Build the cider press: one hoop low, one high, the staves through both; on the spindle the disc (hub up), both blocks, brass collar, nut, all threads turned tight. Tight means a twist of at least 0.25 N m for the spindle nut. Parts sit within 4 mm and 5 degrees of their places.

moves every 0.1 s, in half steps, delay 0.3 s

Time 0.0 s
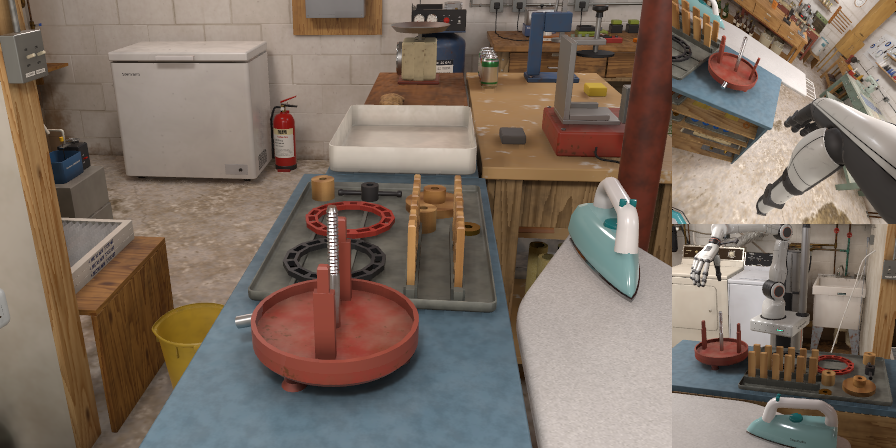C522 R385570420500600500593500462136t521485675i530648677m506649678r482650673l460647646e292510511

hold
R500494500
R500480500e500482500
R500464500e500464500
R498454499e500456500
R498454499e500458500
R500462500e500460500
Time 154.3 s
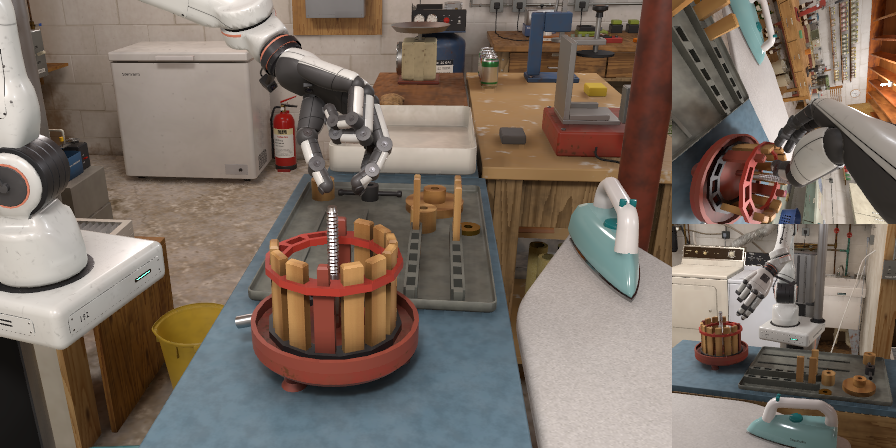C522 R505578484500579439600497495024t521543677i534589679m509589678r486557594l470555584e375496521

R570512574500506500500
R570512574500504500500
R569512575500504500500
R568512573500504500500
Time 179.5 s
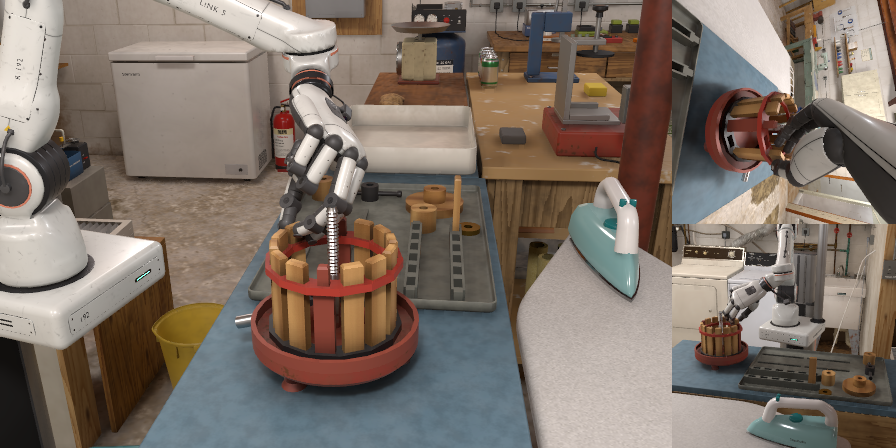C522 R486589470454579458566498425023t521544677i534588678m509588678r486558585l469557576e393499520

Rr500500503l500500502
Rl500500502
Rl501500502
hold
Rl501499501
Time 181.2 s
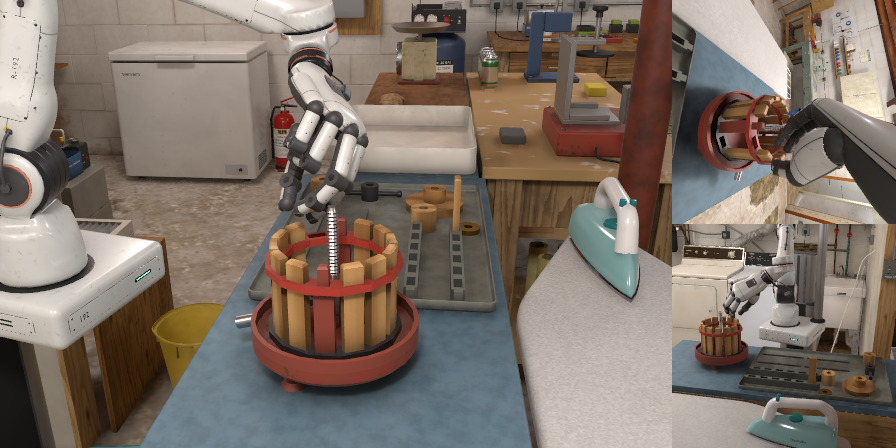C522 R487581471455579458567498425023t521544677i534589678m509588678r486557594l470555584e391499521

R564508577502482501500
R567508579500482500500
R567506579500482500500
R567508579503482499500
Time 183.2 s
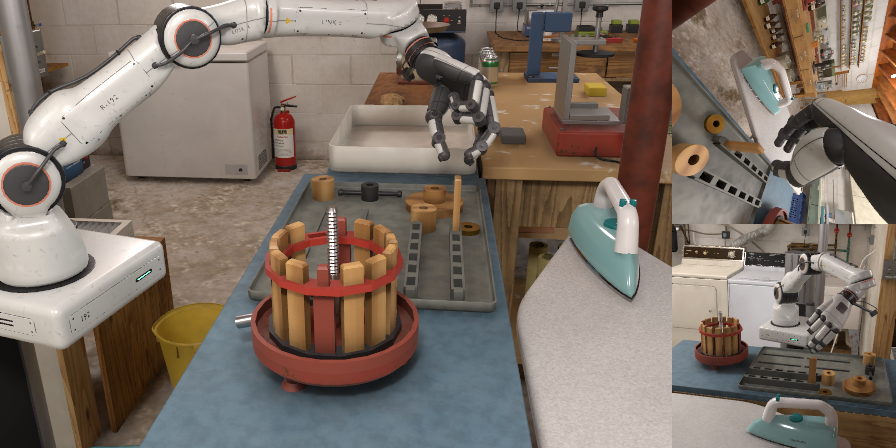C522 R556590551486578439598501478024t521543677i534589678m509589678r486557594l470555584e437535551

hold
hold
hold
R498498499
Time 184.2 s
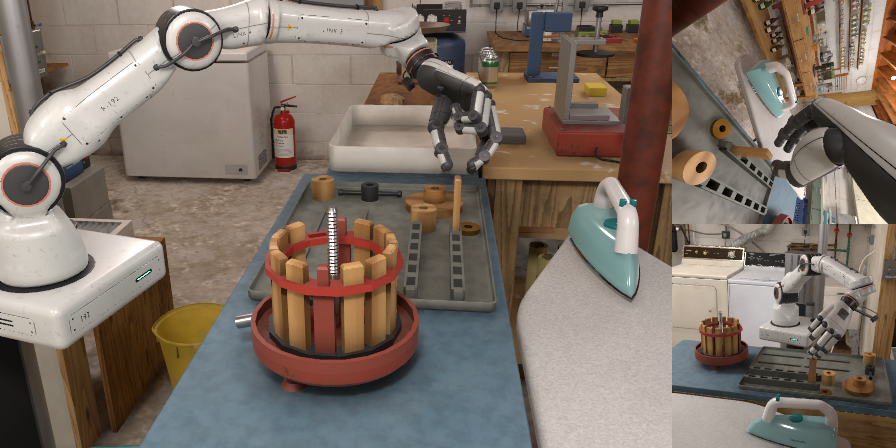C522 R557594552488579440598500479024t521543677i534589678m509589678r486557594l470555584e437535551

R496514498
hold
hold
Rt500504500i500496500m500497500
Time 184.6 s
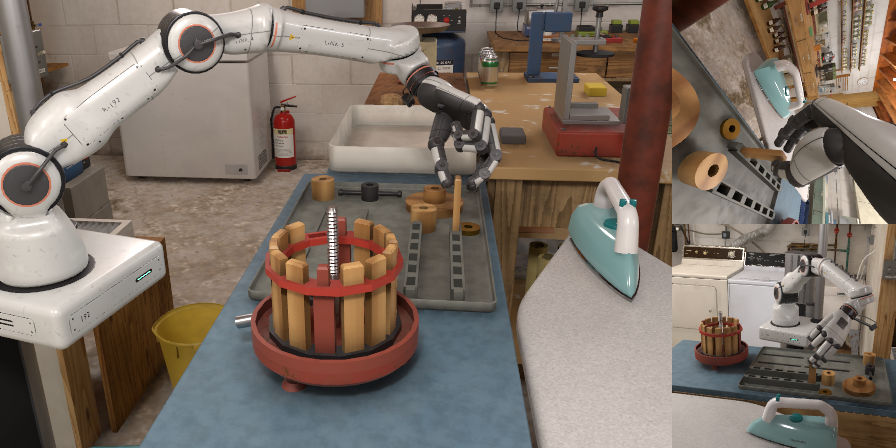C522 R557603552487579439598500480024t521543677i534589678m509589678r486557594l470555584e437536551

Rt500506500i500494500m500495500
Ri500494500m500495500
Rt500505500i500494500m500494500
Rt500505500i500494500m500495500
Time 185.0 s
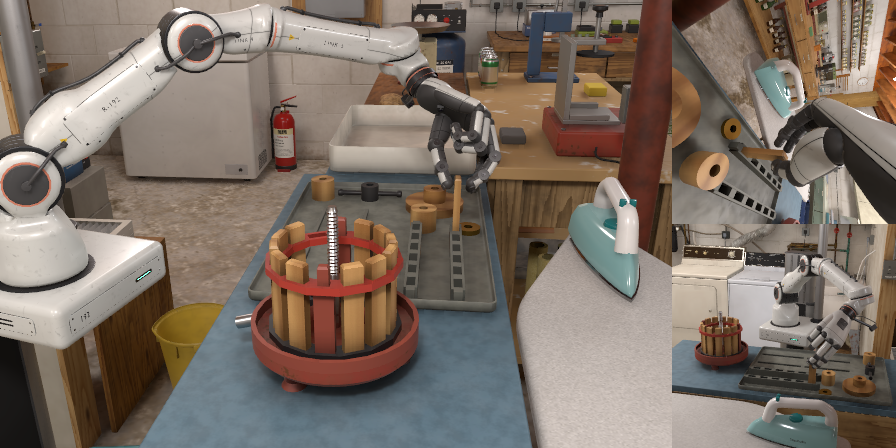C522 R557603552488579440598500480018t521547677i534585678m509587678r486557594l470555584e437536551

Rt500505500i500494500m500494500
Rt500503499i499498499m500499499
Rt501508497i499497498m500497498r499500497l500501498
Rt501513496i498496498m500496497r500500496l501500496
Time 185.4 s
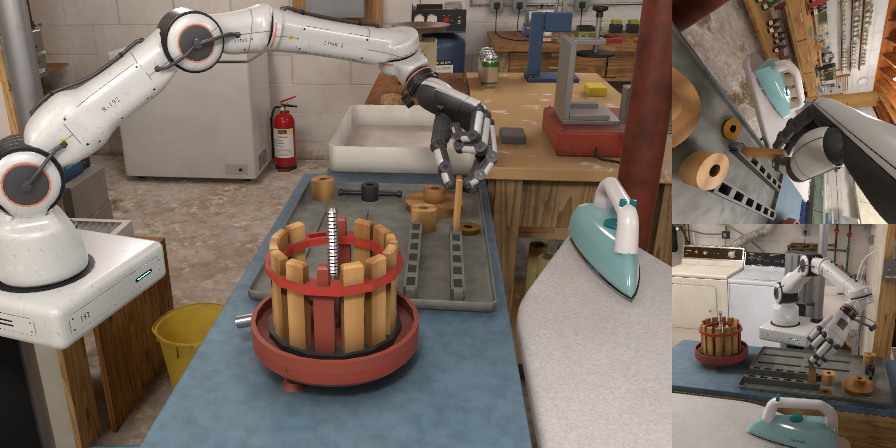C522 R557603552488579440598500480009t521550678i535579679m509581679r486557594l470555584e437536551

Rt501512496i499494498m500495497r500500496l501501496
R496494498t501512497i499493498m499494498r500500496l501501496
R496484498r500500496l501501496
R498474499r500500496l500501497
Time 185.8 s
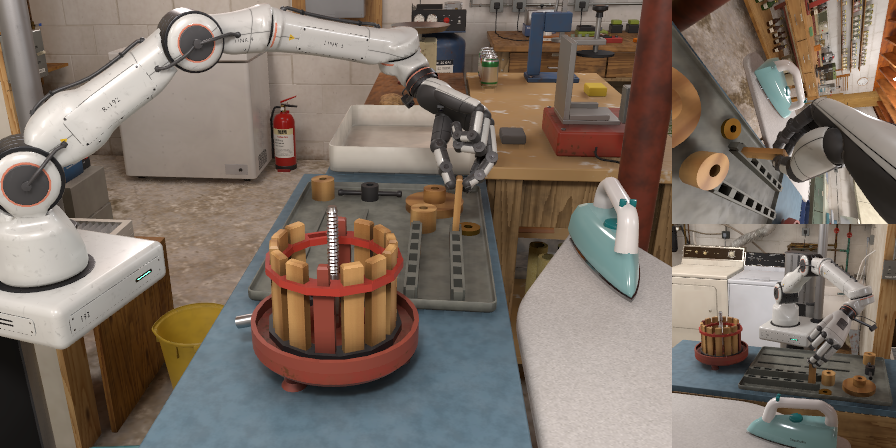C522 R557603552488579440598500480007t521552677i534580678m509581678r486557590l470556581e437536551

R498470499t501512496r500501496l500501497
R496474498r500501496l500501497
R496484498
Rr499501497l500501497
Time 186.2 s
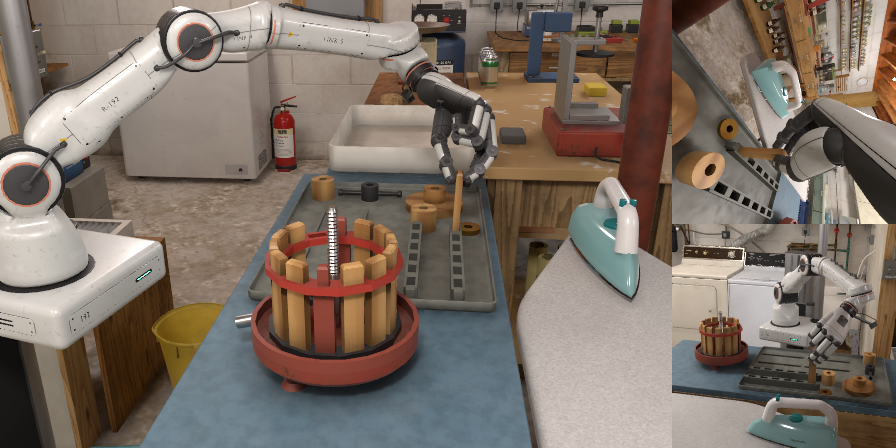C522 R557599552488579440598500480007t521551677i534579679m508581678r486557585l470558576e437535551

hold
hold
Rr500502499l500501499
hold
hold
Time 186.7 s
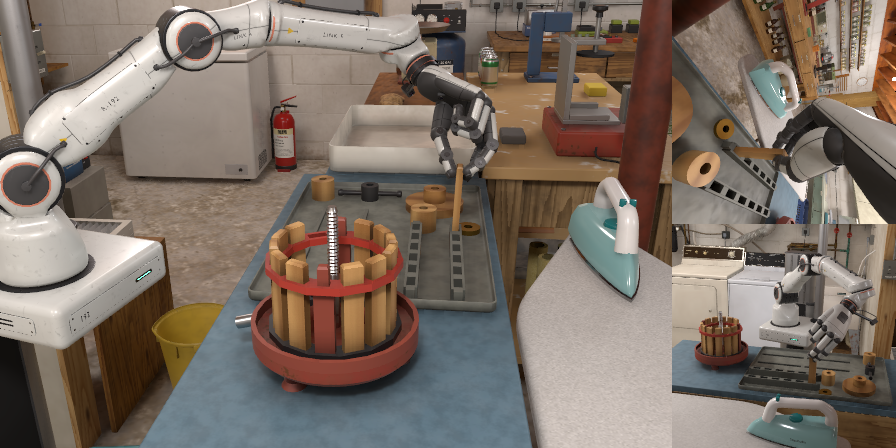C522 R557597552488579440598500480007t521551677i534579679m508581678r486559580l469560572e437535551

R496496498r499502499
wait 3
R496476498
R493454497
R484450486500506500500
R474464470500512500500
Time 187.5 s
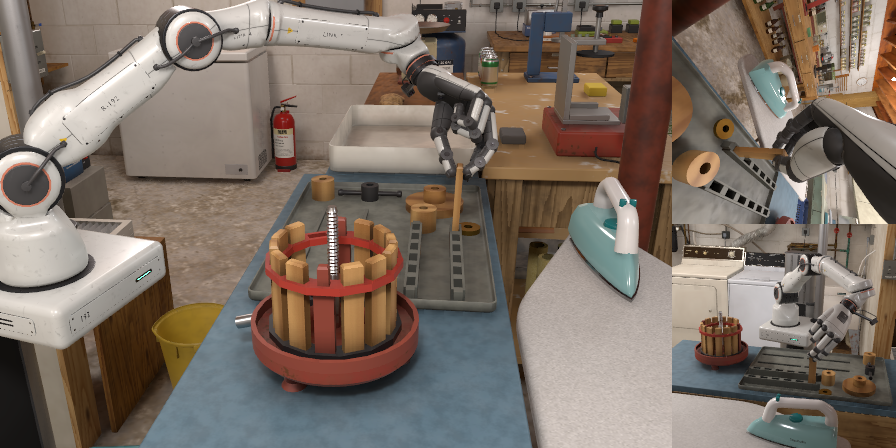C522 R557596551488579439598500480007t521551677i534579679m508581678r485561580l469560572e437535551

R458466448500522500500
R444462430500528500500
R438460423500530500500
R436460423499532502500
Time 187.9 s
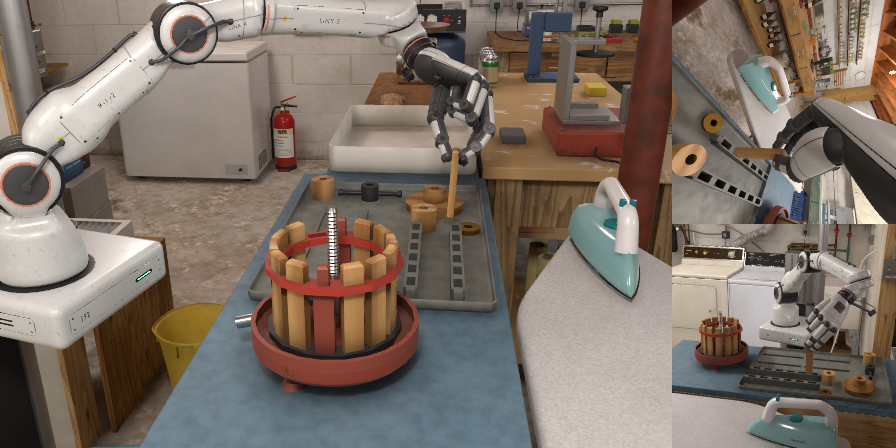C522 R552587545483579441596499471007t521551677i534579679m508581678r485561580l469560572e434530548

R436460423497532503500
R436460423497532503500
R436460423497532501500
R436460423497532501500
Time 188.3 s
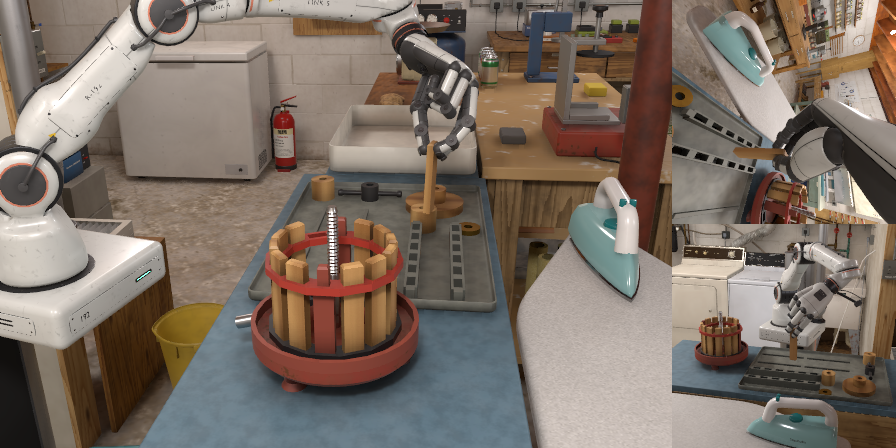C522 R539579529470579446587499450007t521551677i534579679m508581678r485561580l469560572e428522541

R438462423498532504500
R437460421498534504500
R435460420497532501500
R435460422497532501500
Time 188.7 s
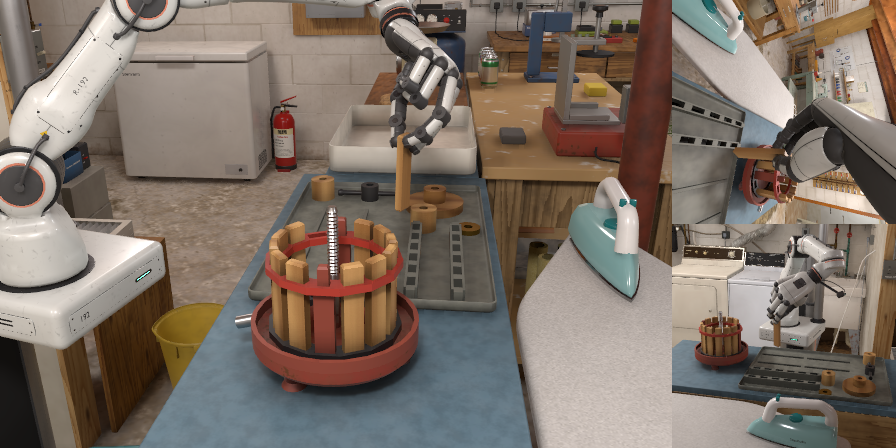C522 R525570512459579454573498432007t521551677i534579679m508581678r485561580l469560572e424516535

R435462422498532504500
R436462418498532504500
R436460418497532503500
R438464423497530503500
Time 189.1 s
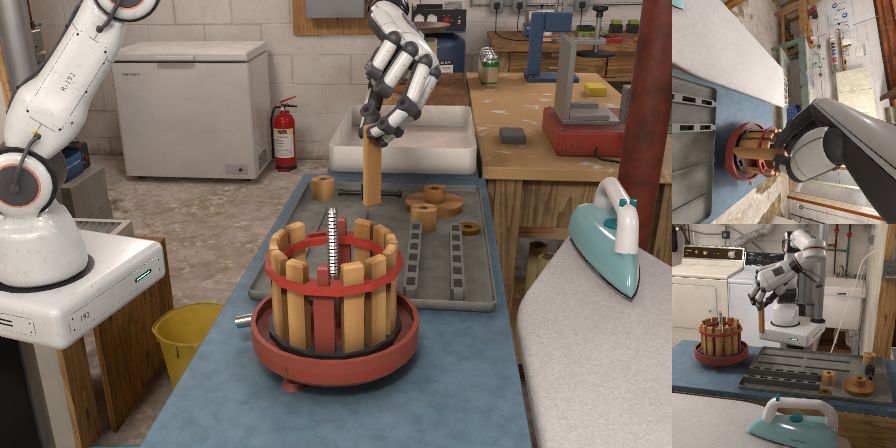C522 R511562496450579465554498416007t521551677i534579679m508581678r485561580l469560572e419512528

R443476432499528502500
R452494441499524502500
R467518461498514504500
R482536481498508504500
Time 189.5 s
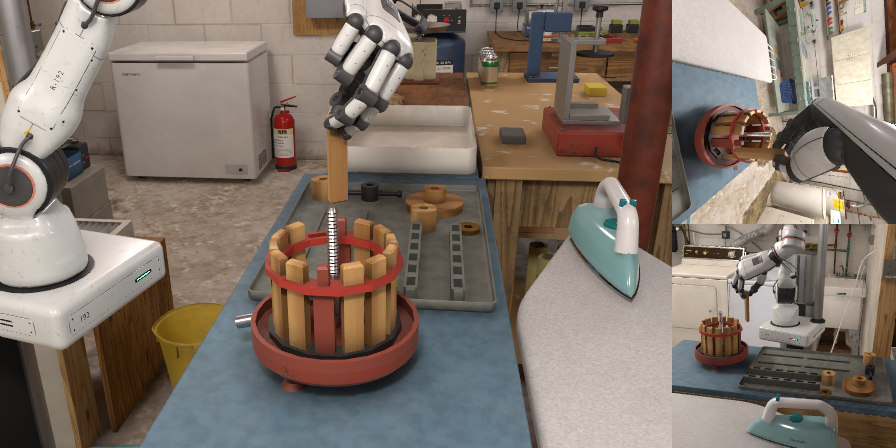C522 R500555481444579475537497407007t521551677i534579679m508581678r485561580l469560572e417510523

R493536492
R497526497
R496512498
hold
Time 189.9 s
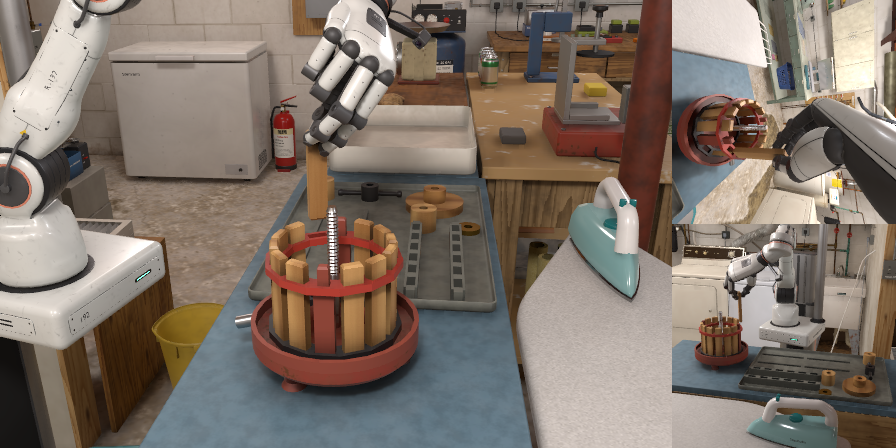C522 R494560474440578481527497404007t521551677i534579679m508581678r485561580l469560572e416509520

hold
hold
hold
R496502498496498498500
R496508498495498498500
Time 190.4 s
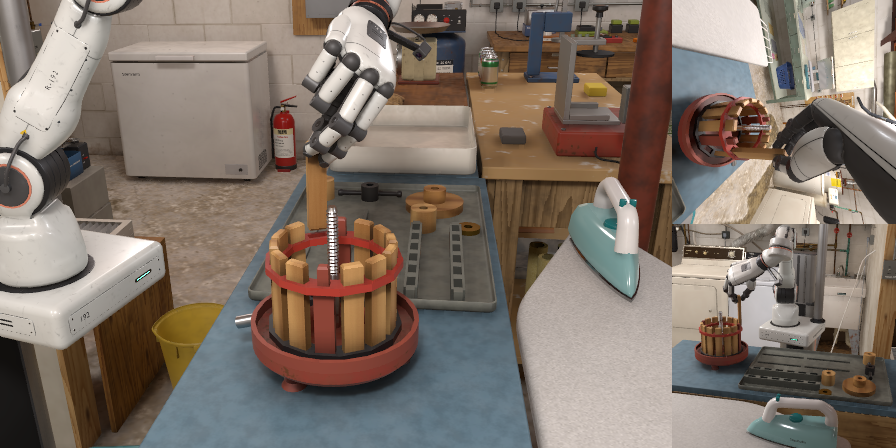C522 R494563474440578481527497404007t521551677i534579679m508581678r485561580l469560572e416509520

R496514498
R496518498
R496512498
hold
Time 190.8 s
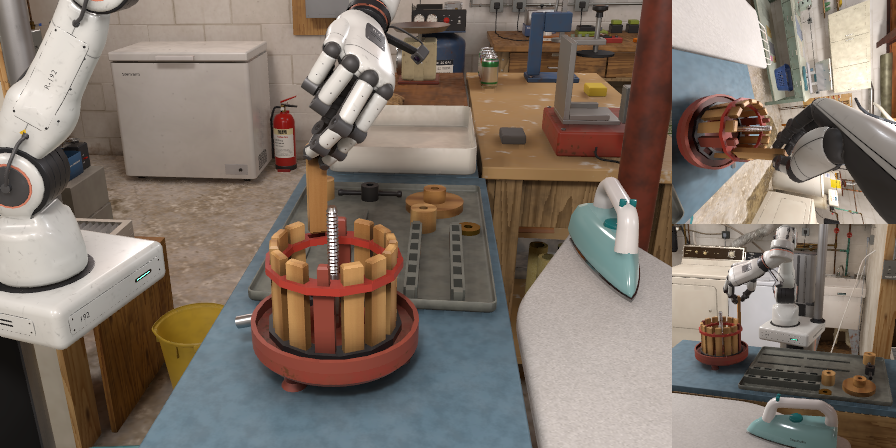C522 R494565474441578478528494404007t521551677i534579679m508581678r485561580l469560572e415508520

Rt501511497i498493497m500494497
hold
hold
R496524498
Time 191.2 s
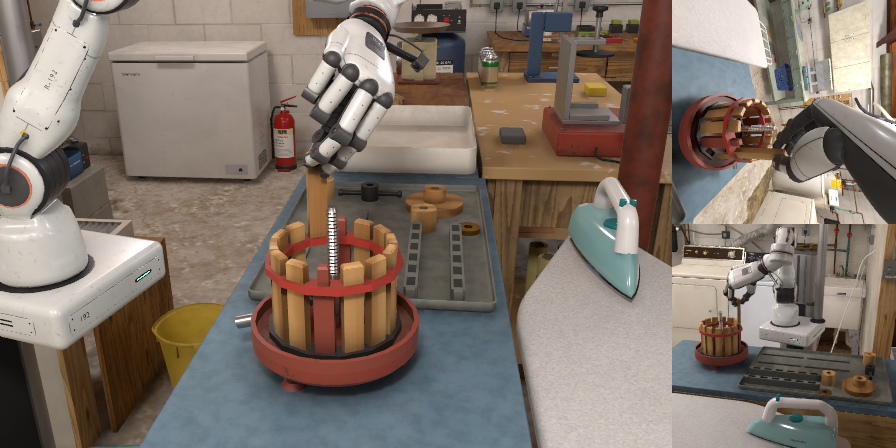C522 R494567474441578478528494404007t521551677i534579678m509581678r485561580l469560572e415508520

R496552498
R496570500
R497574501
R497566501
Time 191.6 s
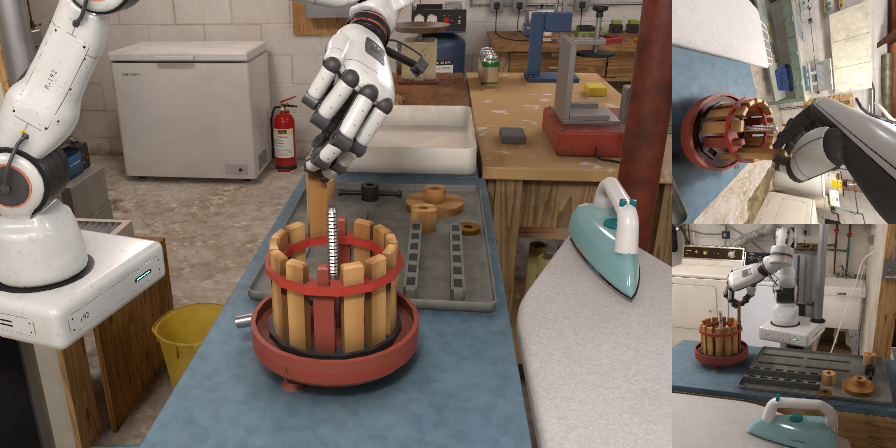C522 R494572474441578479528495404007t521551677i534579678m509580678r485561580l469560572e415509520

R496552500
R496532498
R498518499t501509497i499495498m500496498
R498506499t500503499i500498499m500499499
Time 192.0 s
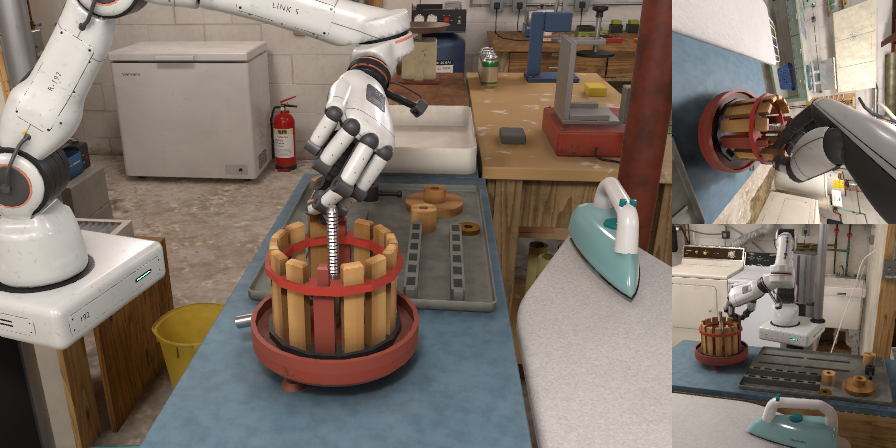C522 R494586474441578478528494404007t521551677i534579678m509580678r485561580l469560572e417510520

Rt500499500i500501500m500501500
Rt500499500i500501500m500501500
Rt500498500i500502500m500502500
Rt500498500i500502500m500502500
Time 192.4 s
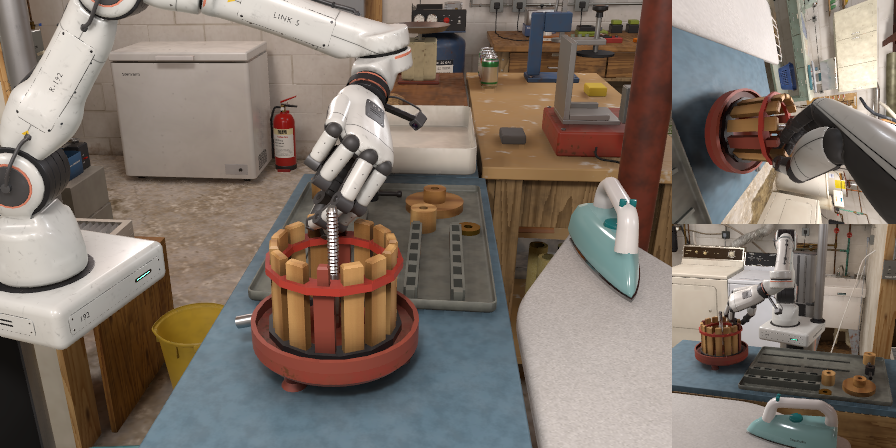C522 R494590474441578478528494404010t521550677i534580678m509582678r485561580l469560572e418510520

Rt500495500i500507500m500505500r500499502l500499502
Rm500505500r500500505l501496504
Rt501498500r500498505l500498504
Rr501496506l501498507
Rr500497506
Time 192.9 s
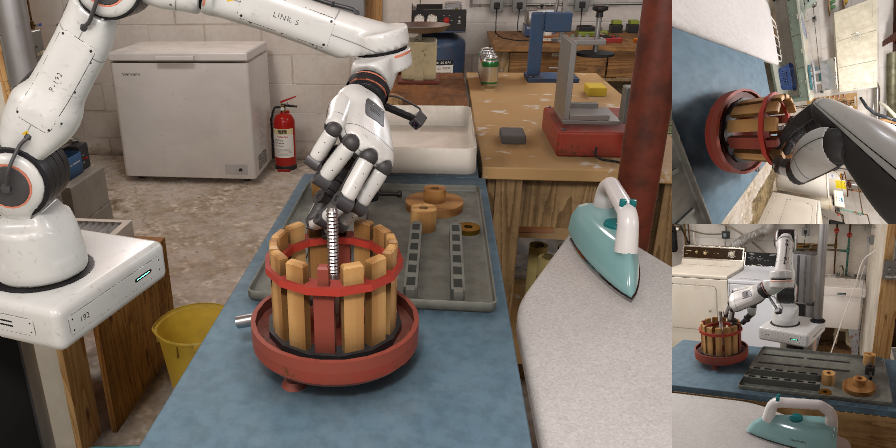C522 R494589474441578478528494404018t521546677i534585678m509586678r486560581l469559573e418510520

Rr500498505l501500503
Rl501500502
Rr500500503l500500502
Rl501499503
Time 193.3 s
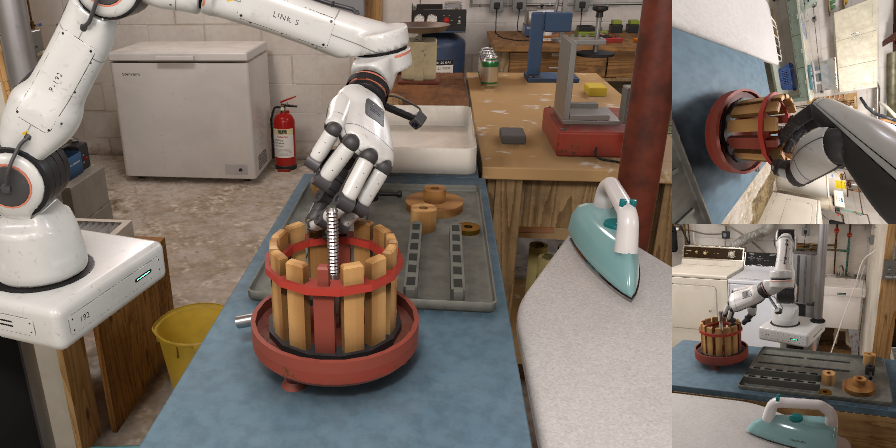C522 R494589474441578478528494404022t521545677i534588678m509588678r486557589l469556581e418510520

Rr500501502l500500502
Rl501500502
R496494498
R496474498r500500501
R497450501
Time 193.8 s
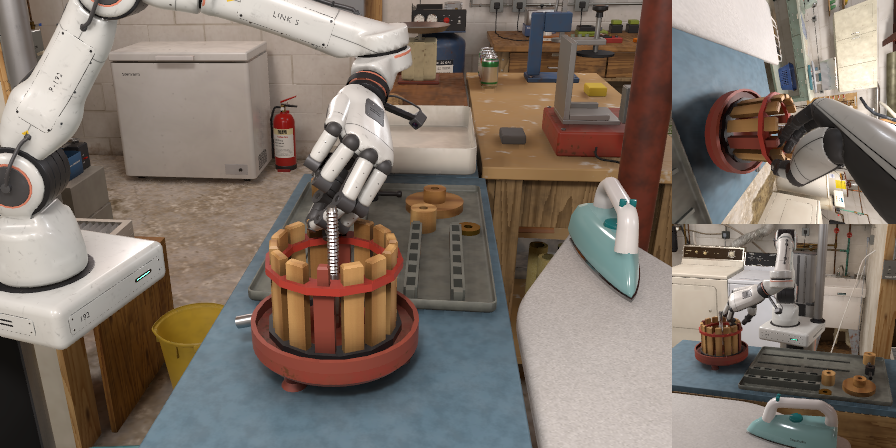C522 R494589474441578478528494404022t521545677i534588678m509588678r486557593l470556584e418510520

R500436509501498498500
R506438520503496497500t500498500i499503500m500502500
R516458538504492495500t500492500i499508500m500508500
R525488556505488494500t500487500i500513500m500513500
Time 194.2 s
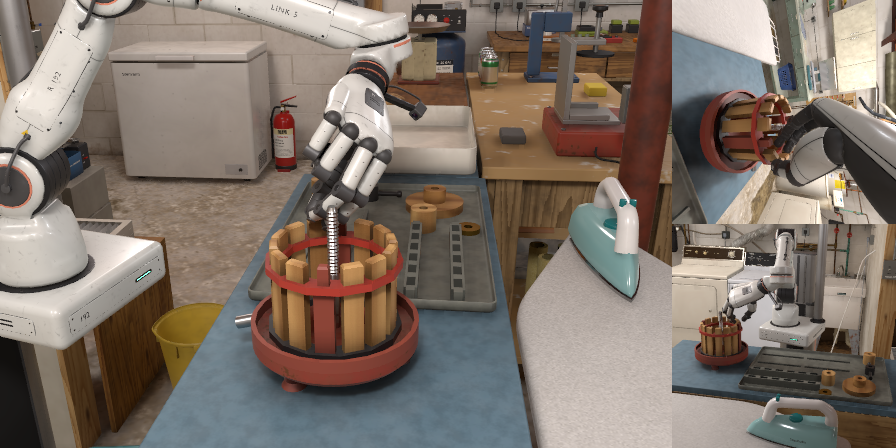C522 R494584474441578478528494404022t521545677i534588678m509588678r486557594l470556585e417510520

R534508575506484492500t500484500i500516500m500516500
R540518586509482489500t500488500i500512500m500512500
R540522591510480487500
R540522591510480487500
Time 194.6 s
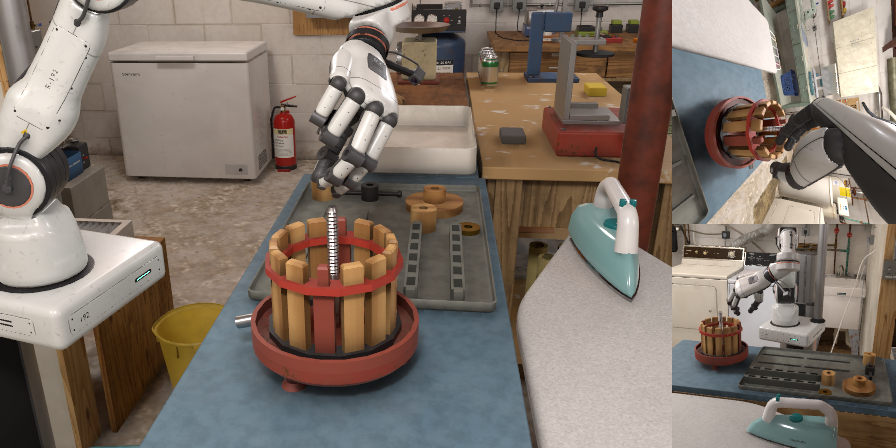C522 R499576484447581477535496406043t521534677i534599678m509599678r486557594l470556585e415508524

R540522591511482485500
R542524592511482485500
R541522589511480485500
R541522589511480485500
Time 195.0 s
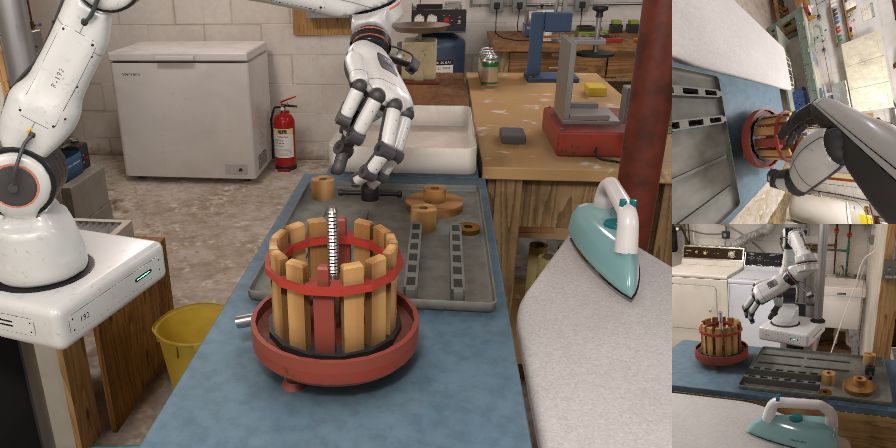C522 R508581504457587475548499412061t521525677i533608678m509608678r486557594l470556585e415509529

R541522589511480485500
R541522589513480486500
R542522590513480486500
R541522587511482485500
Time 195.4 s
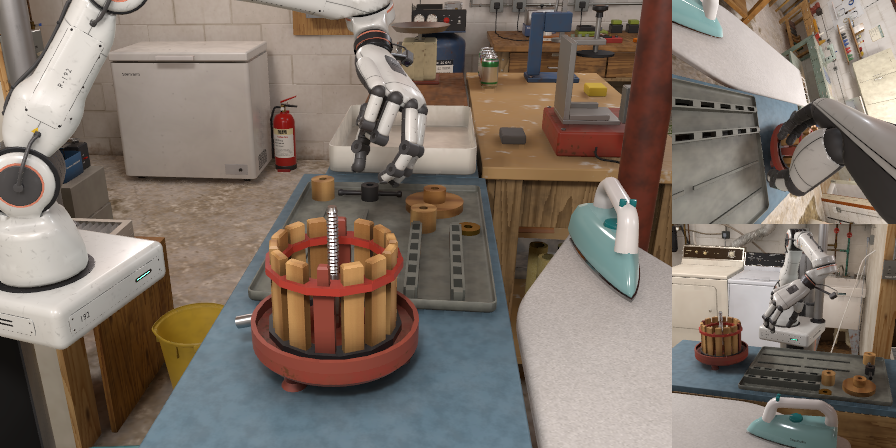C522 R517586521467591476559500419061t521525677i533608678m509608678r486557594l470556585e416510534

R541524589511482485500
R541522587511480485500
R541522589511480485500
R541522587511480485500
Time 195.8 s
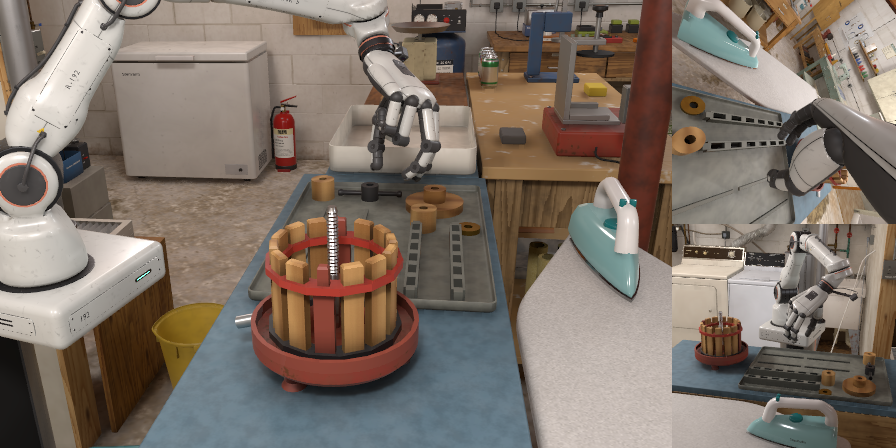C522 R528592544479596479571500430061t521525677i533608678m509608678r486557594l470556585e419513540

R542524590514480484500
R543522588514480484500
R541522587511480485500
R540522586511480485500
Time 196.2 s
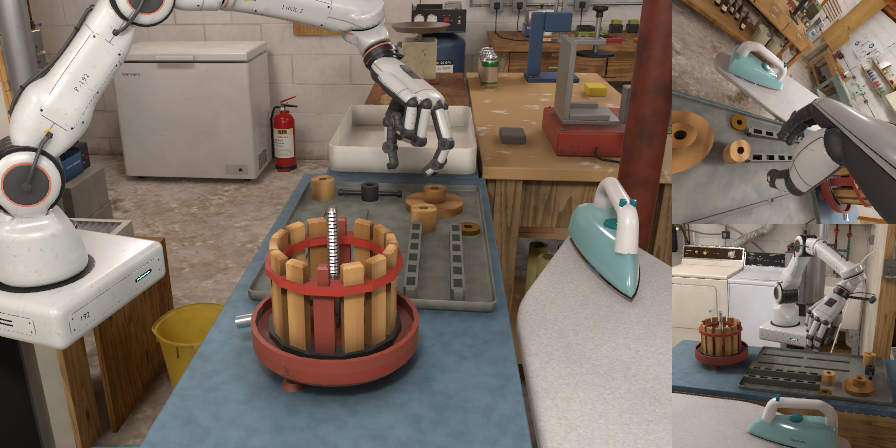C522 R538598564491598484581498441061t521525677i533608678m509608678r486557594l470556585e422517546

R541522585511482485500
R539522577511482485500
R527530556509486489500
R514534531
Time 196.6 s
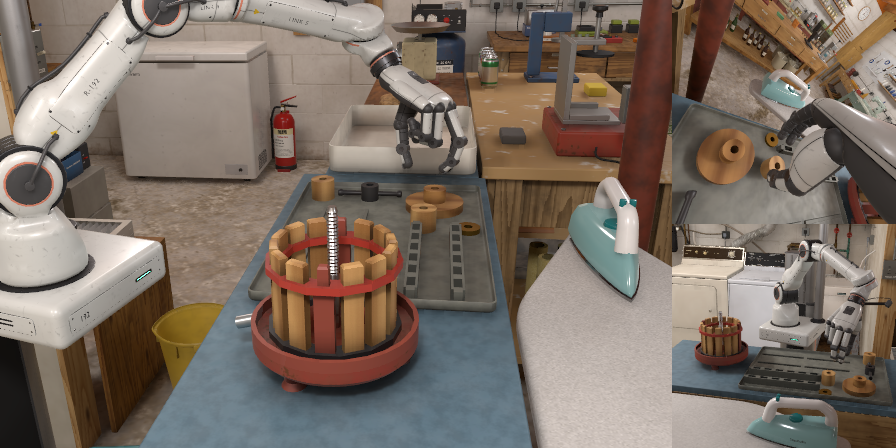C522 R547603584502600490588494453061t521525677i533608678m509608678r486557594l470556585e426523552

R505530513504498495500
R501524503
R498510499
hold
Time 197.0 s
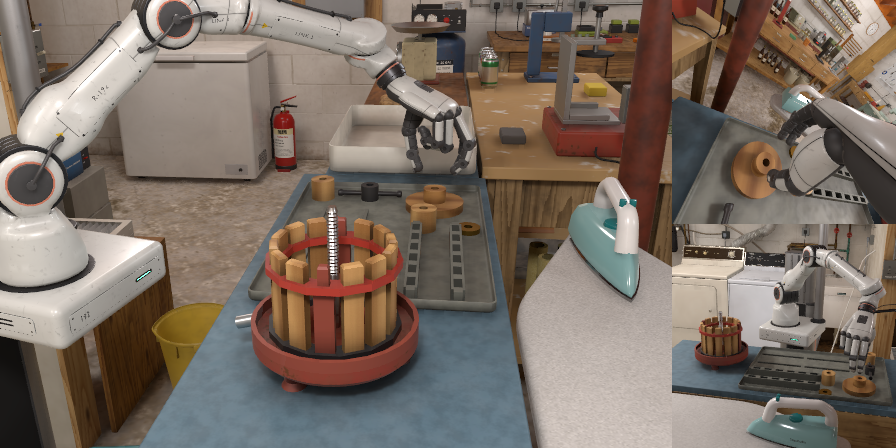C522 R553610595507600495591491460061t521525677i533608678m509608678r486557594l470556585e428527555

R496498498
hold
hold
hold
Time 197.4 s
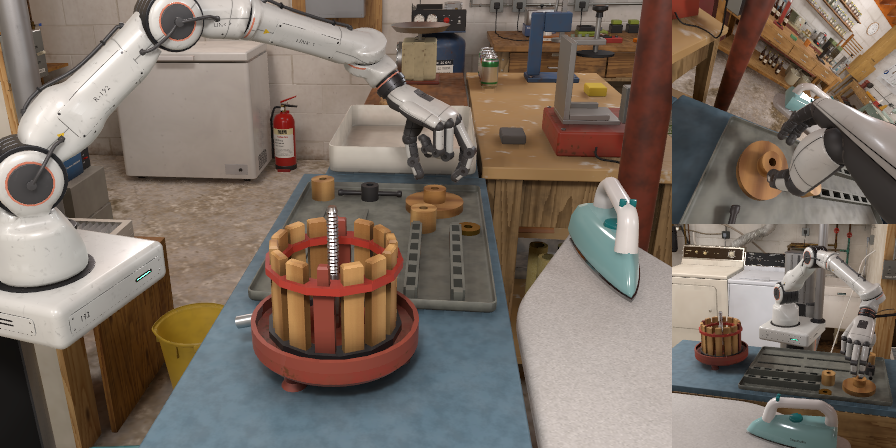C522 R553613595508600496591491460061t521525677i533608678m509608678r486557594l470556585e428527555

R496512498
R495528498
R493532497
R495524498
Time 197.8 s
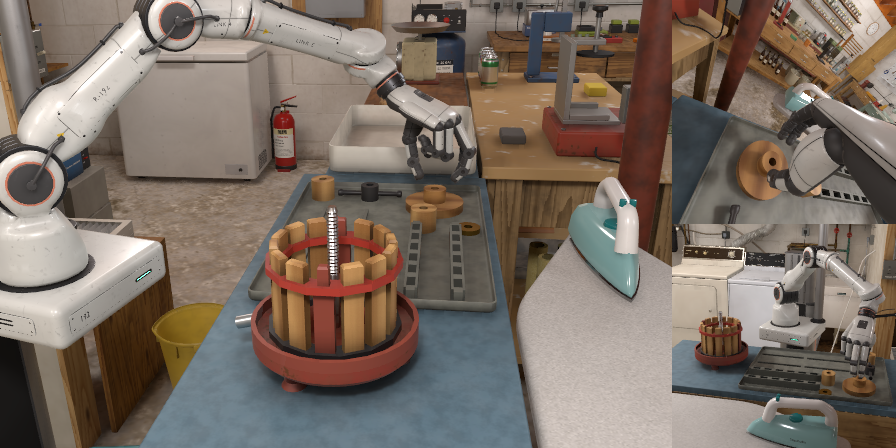C522 R553613595508600496591491460061t521525677i533608678m509608678r486557594l470556585e428527555

R496520498
R498518499
R498508499
hold
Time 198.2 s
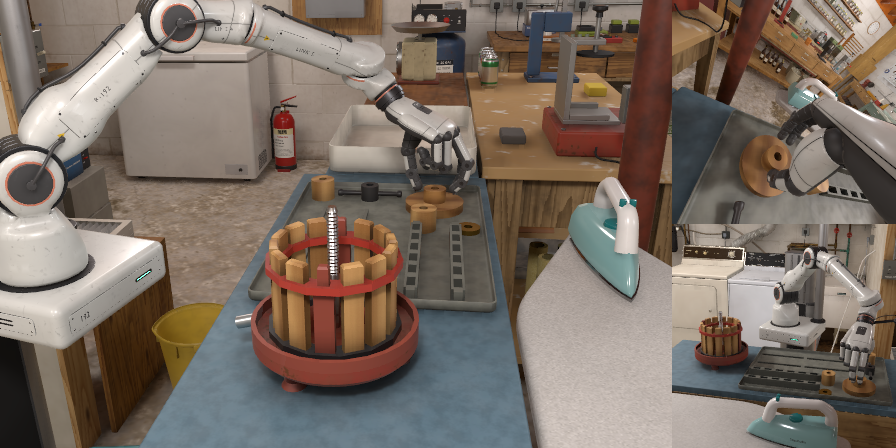C522 R552620595508600496591491460061t521525677i533608678m509608678r486557594l470556585e429528556

R496496498
Rt500505500i500497500m500497500
Rt500508500i500495500m500494500
Ri500495500
